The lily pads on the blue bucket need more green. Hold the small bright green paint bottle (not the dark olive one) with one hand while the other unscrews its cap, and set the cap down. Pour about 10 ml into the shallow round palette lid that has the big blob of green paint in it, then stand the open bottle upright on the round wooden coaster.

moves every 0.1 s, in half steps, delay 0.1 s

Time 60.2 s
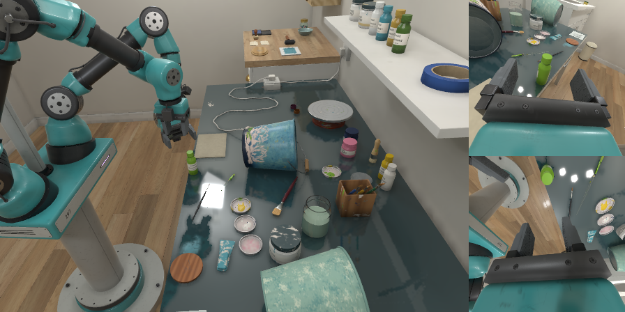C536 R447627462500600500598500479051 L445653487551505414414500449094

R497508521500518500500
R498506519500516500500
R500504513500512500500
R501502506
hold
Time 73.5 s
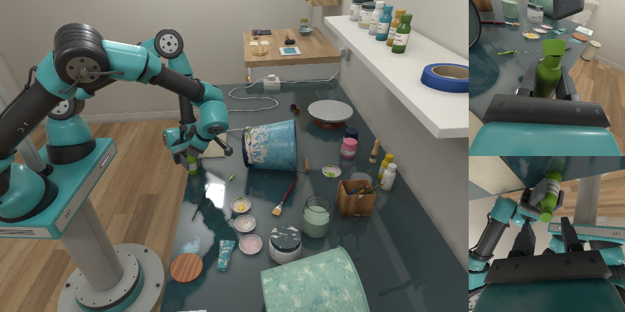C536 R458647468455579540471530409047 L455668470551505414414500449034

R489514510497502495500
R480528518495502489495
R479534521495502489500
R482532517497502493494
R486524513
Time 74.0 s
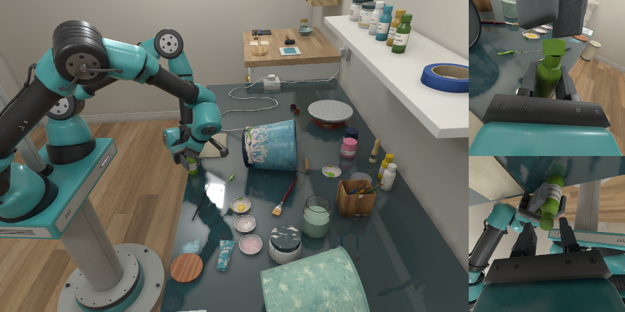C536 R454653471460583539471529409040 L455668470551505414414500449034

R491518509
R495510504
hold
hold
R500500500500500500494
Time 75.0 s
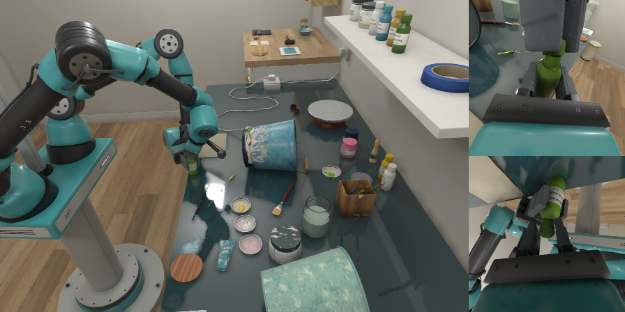C536 R452656473461584538471529409025 L455668470551505414414500449034

R500500500500500500494
hold
hold
hold
hold
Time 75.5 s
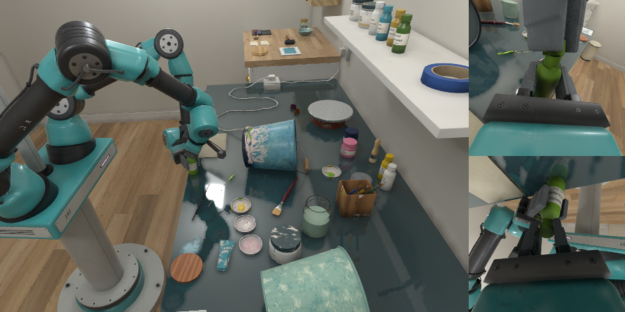C536 R452656473461584539471529409024 L455668470551505414414500449034

hold
R503486496 L500494500
R507472492 L500488500
R512460488496500495500 L500482500
R516454486490498489500 L500480500
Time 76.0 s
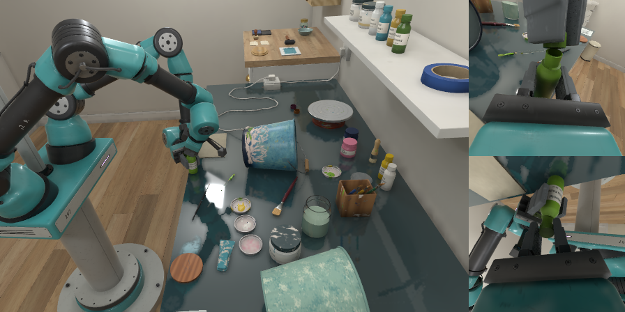C536 R453652472461584538472529408024 L455666470551505414414500449034

R514456487485496483500 L499480498
R514466487482496480500 L500484500
R513476490479496479500 L500492500
R511486490478496477500
R508494494481496478500
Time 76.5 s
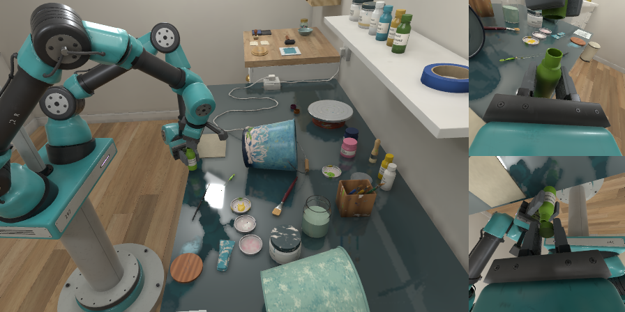C536 R457643468475594523479518404024 L455662470551505414414500449034

R505496496485498483500
R502498499491498491500
hold
hold
R500504476498500496500 L505484502500498500500
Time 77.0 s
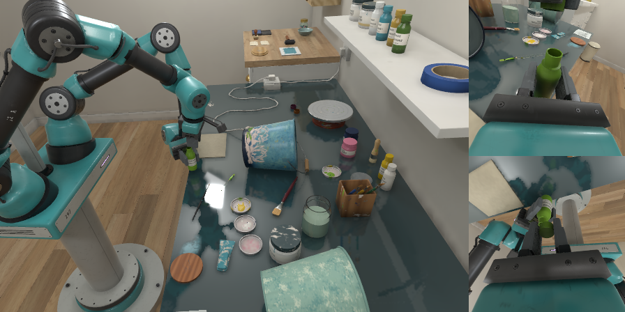C536 R458642467485598514482511402024 L455663470551505414414500449034

R499510450496500495500 L511466504503498501500
R499522432495500494500 L518452505504496500500
R500538429492500493500 L527446510507496501500
R500560438491500491500 L535442513509494500500
R499576450491500491500 L542440514509494500500
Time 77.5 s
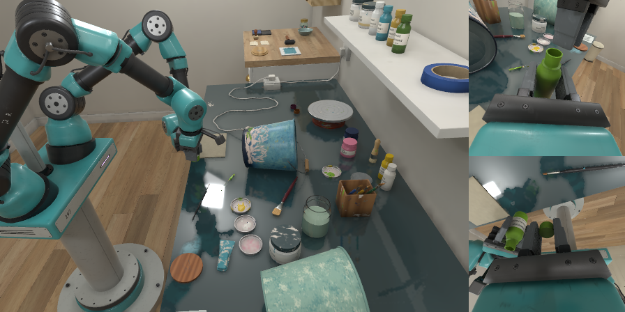C536 R458648453490599509483507402024 L460652471553509416415502447034

R501586464491498491500 L544442515510494502500
R501588473491498491500 L546444514512494501500
R499580483491500491500 L549446515511494499500
R499566489494500492500 L551448514509494500500
R500552496497500495500 L553450515509496500500
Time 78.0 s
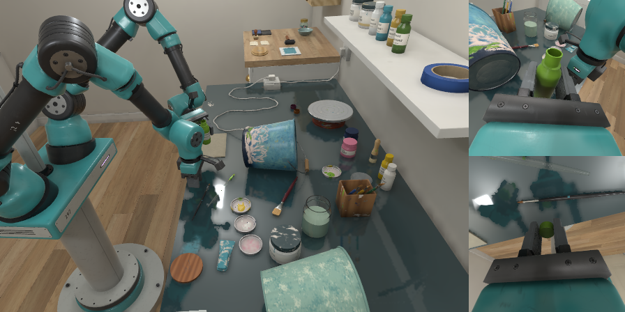C536 R458671445498600501484500401024 L472636475558517420419507442034

R500540496 L557454513511496499500
R499526498 L560458514511496499500
R500516500 L561460513511498499500
R502508499 L563464512513498499500
R502504499500500500519 L568468513514498498500
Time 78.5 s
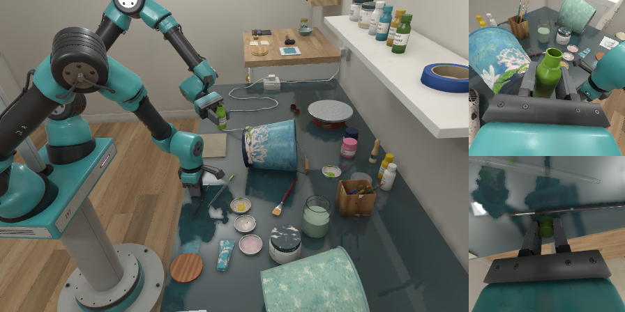C536 R458679444500600500484500401024 L488624478560524424420513441034

L568474513514498498500
L570478514514498498500
L573482515514498496500
R500494500 L575486514514498496500
R500470500 L572490513515498495500
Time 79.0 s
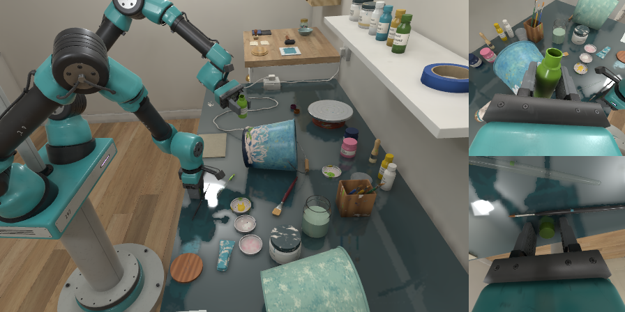C536 R458679444500600500484500401043 L507618482561532428421522443034

R499444498 L572492513515496495500
R497422488500506500500 L575494514516496492500
R490414474498514501500 L575496514516496492500
R483424450500522500500 L575498514516496492500
R475440428500526500500 L575500514516496492500
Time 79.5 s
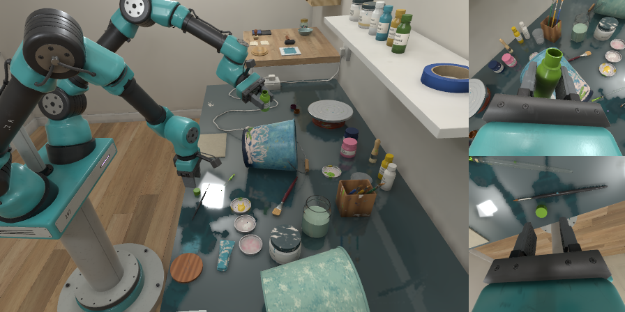C536 R456661440500600500477500403043 L527616486565539435424535445034

R470458412500526500500 L574502512516496492500
R468468409500526500500 L576502511518494492500
R468474407499528503500 L575504509517494490500
R467472405499528503500 L576504511517494490500
R468474407500528500500 L576506511519494489500
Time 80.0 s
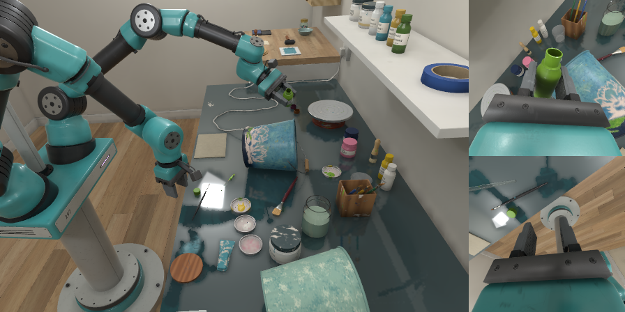C536 R448651416500600500453500412043 L548616489571543444430549448034

R466474403500528500500 L577506508521494488500
R467474405498528501500 L578508506521492488500
R467472405498528501500 L575508505522492485500
R468474407500526500500 L567508502520492486500
R468474407500526500500 L555508501519494489500
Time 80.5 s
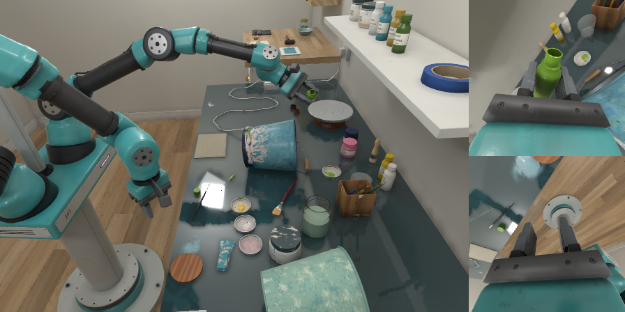C536 R439644391500600500431500427043 L568617491579544457440566455034

R467474405500528500500 L543508498515494491500
R468474407498528501500 L528508498512496492500
R468474407498528501500 L514506498506498495500
R469474411500526500500
R474476420500522500500
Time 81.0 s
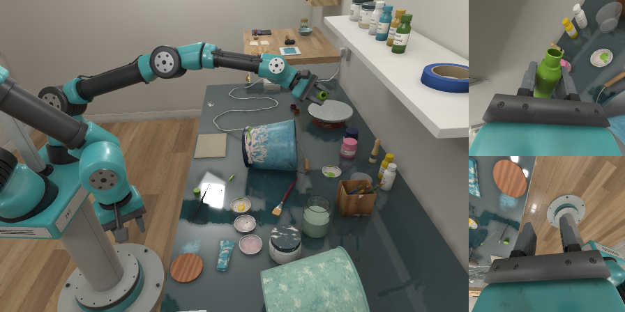C536 R430637365500600500415500447043 L577618491584542465446574460034

R479482437498518501500
R488490466498510501500
hold
R500500500
hold
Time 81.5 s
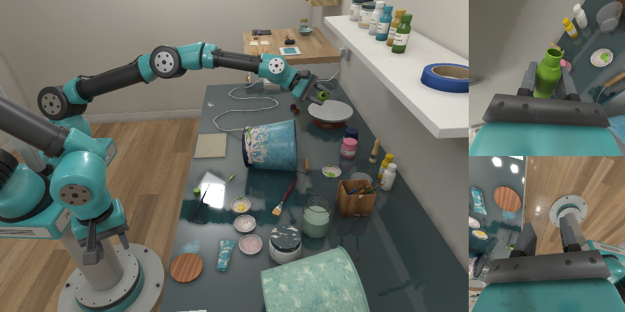C536 R426634354500600500410500457043 L577618491584542465446574460034

hold
R500500500
hold
hold
hold
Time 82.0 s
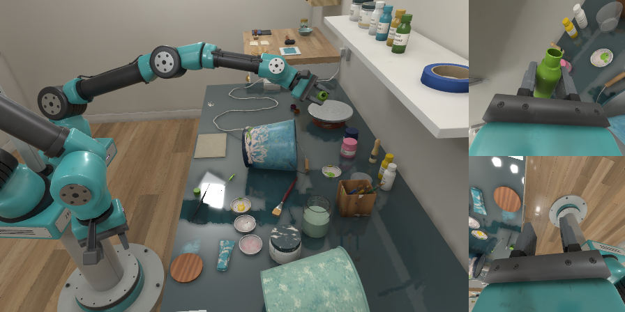C536 R426634354500600500410500457043 L577618491584542465446574460034

L507508486506498499500
L514516469513498499500
L520522453519496498500
L522522448522492496500
L522522443523492493500
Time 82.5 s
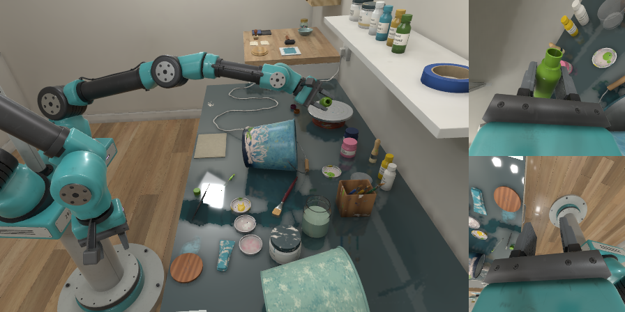C536 R426634354500600500410500457043 L580621484585545471447578467034

L519520447522492490500
L515518456518492492500
L510514464515492491500
L507512472512494492500
L504510480506498495500
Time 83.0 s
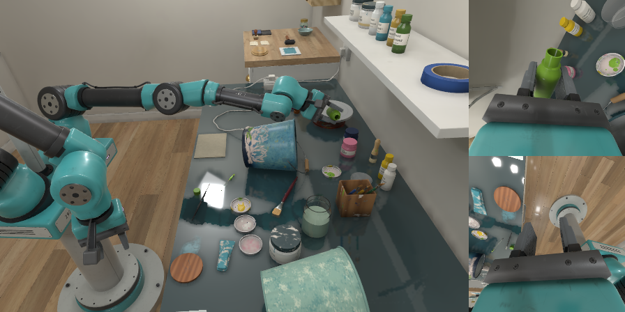C536 R426634354500600500410500457043 L583626472589542486455587478034

L504506489503500496500
hold
hold
hold
L500500500
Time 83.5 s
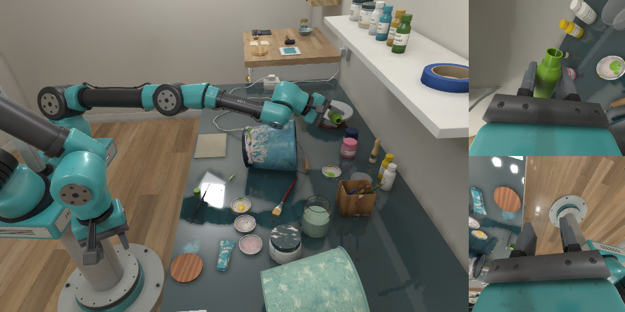C536 R426634354500600500410500457043 L584627470591541487458588479034

hold
hold
hold
hold
hold
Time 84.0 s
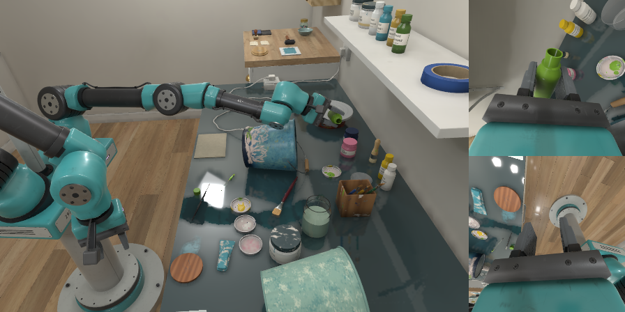C536 R426634354500600500410500457043 L584627470590541487457588479034

hold
hold
L500500500511504499500
L500500500521508497500
L501500502525512497500
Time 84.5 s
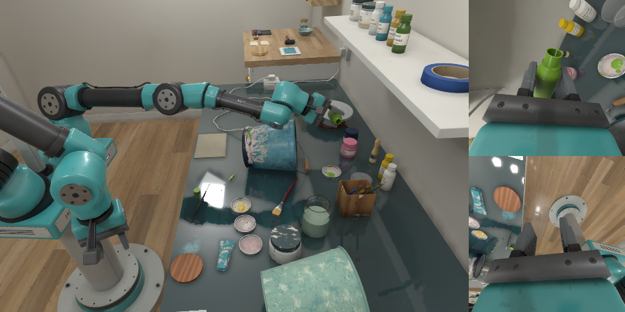C536 R426634354500600500410500457043 L584627470590541488458589485034

L501500502525512497500
hold
L499500498504502500500
hold
hold
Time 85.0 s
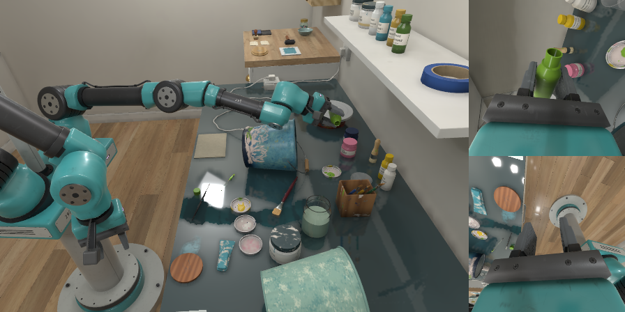C536 R426634354500600500410500457043 L584627470590541488459591500034

hold
hold
L500500500510506498500
L500500500521510497500
hold
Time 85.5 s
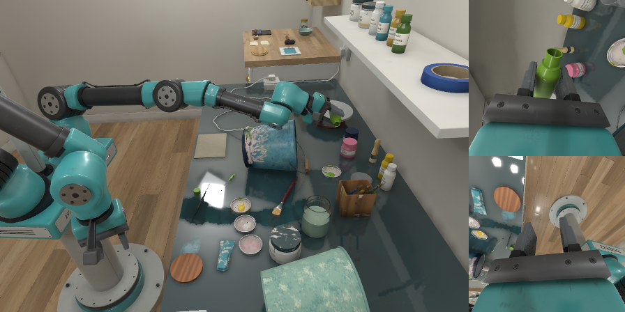C536 R426634354500600500410500457043 L584627470590541487460591506034

L500500500504502500500
hold
hold
hold
hold
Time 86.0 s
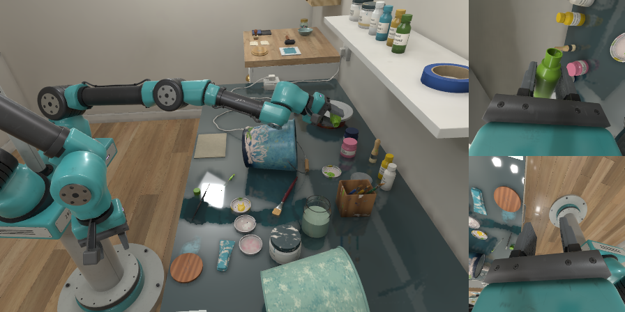C536 R426634354500600500410500457043 L584627470590541487460591511034

hold
L500500500510504498500
L500500500521508497500
L500500500514506498500
hold
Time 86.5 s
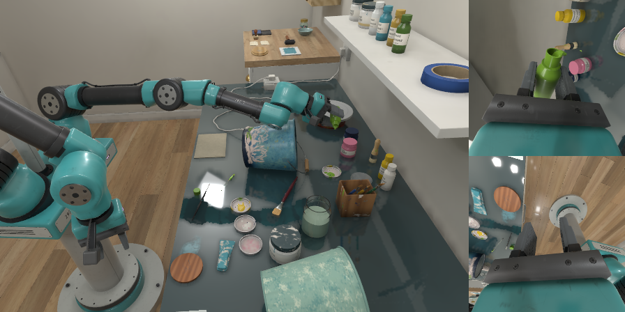C536 R426634354500600500410500457043 L584627470590541488462590520034

hold
hold
hold
hold
L500500500502502499500
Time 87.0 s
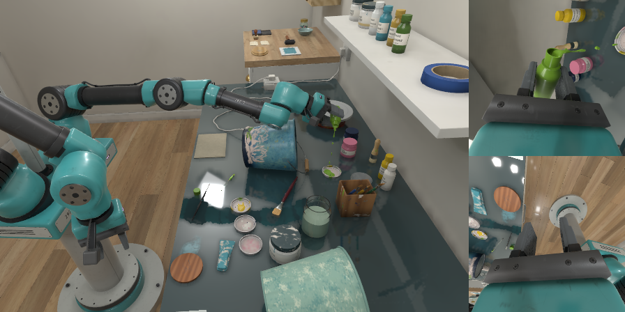C536 R426634354500600500410500457043 L584627470590541488462590520034

hold
L500500500500500500500
hold
hold
hold
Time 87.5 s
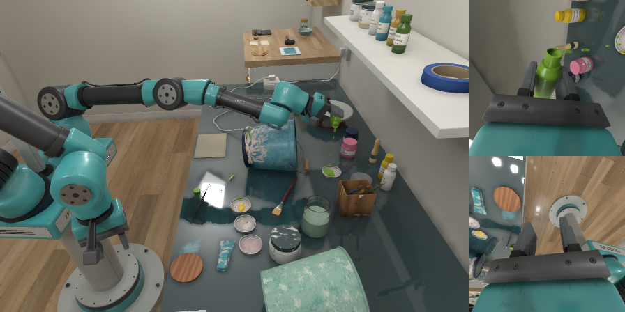C536 R426634354500600500410500457043 L584627470590541487462590521034

hold
hold
hold
hold
hold
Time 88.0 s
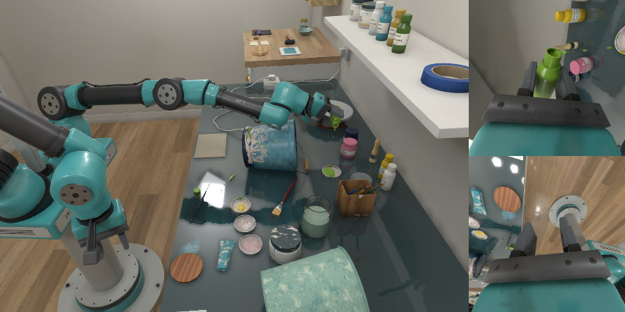C536 R426634354500600500410500457043 L584627470590541487462590521034

hold
hold
hold
hold
hold
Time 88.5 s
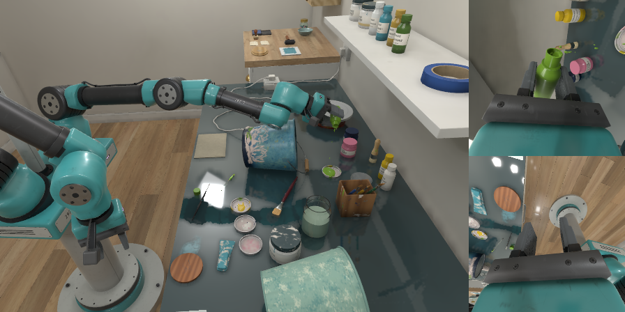C536 R426634354500600500410500457043 L584627470590541487462590521034

hold
hold
hold
hold
hold
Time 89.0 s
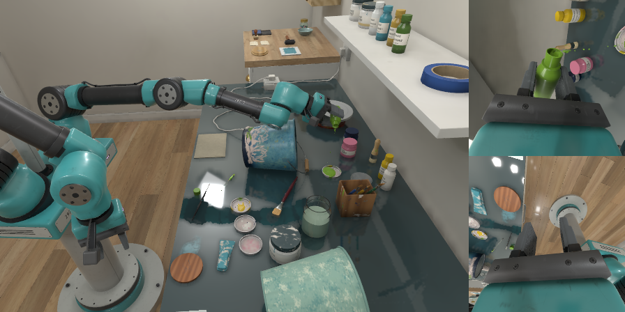C536 R426634354500600500410500457043 L584627470590541487462590521034

hold
hold
L500500500504502500500
L500500500506502499500
L500498500504502500500
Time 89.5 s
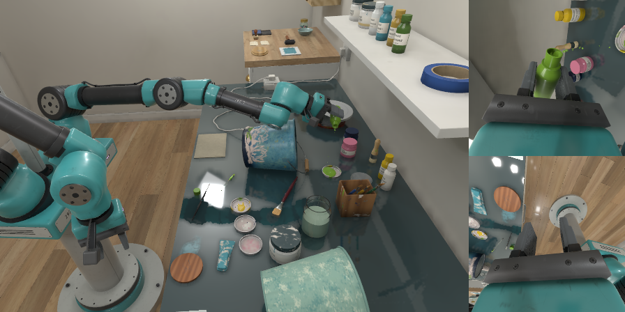C536 R426634354500600500410500457043 L584627470590541487463590523034

hold
hold
hold
hold
hold
